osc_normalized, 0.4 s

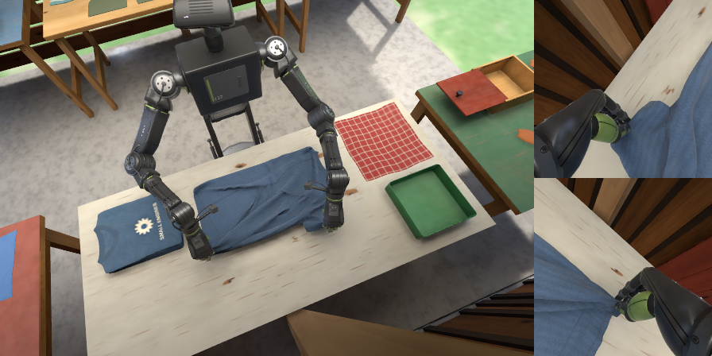R 609 -285 82, 0 1 -100, 100 6 0, 0, tips 15 38 124, 21 52 126, 3 51 125, -12 47 122, -28 49 109. L 680 181 76, 4 -1 -100, -90 42 -4, 0, tips 14 -38 125, 21 -51 126, 3 -51 125, -12 -47 122, -28 -49 109. Base. Camera 886 -105 1138, -42 12 -90, 36 93 -4

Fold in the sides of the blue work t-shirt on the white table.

[-0.081, -0.193, 0.014, -0.010, -0.010, -0.107, 1.00, 0.000, 0.000, 0.000, 0.000, 0.000, 0.000, 0.000, 0.000, 0.000, 0.000, 0.000, 0.000, 0.000, 0.000, 0.000, 0.096, 0.101, 0.018, -0.015, -0.027, 0.072, 1.00, 0.000, 0.000, 0.000, 0.000, 0.000, 0.000, 0.000, 0.000, 0.000, 0.000, 0.000, 0.000, 0.000, 0.000, 0.000, 0.000, 0.000, 0.000]
